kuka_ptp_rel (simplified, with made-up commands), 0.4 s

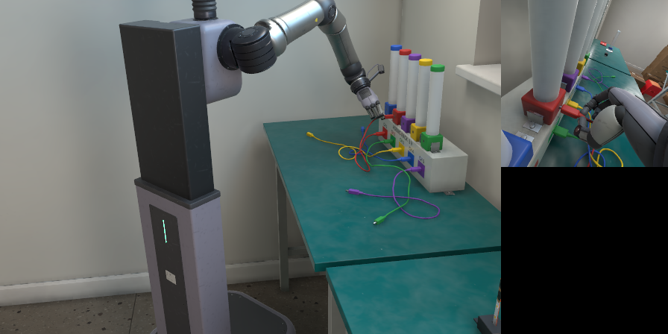R joints 110 1 7 71 127 70 5, 535 -259 122, 31 -36 -88, -76 -66 0, 0, tips 12 31 90, 16 45 92, 6 37 53, -8 36 47. Torso joints 818. Base. Camera -905 -1135 653, 64 67 -38, 70 -71 -5

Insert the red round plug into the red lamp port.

PTP_REL {A1 -0.85, A2 0.32, A3 -0.01, A4 -1.80, A5 -0.06, A6 0.46, A7 -0.98}
GRIP(0.5)
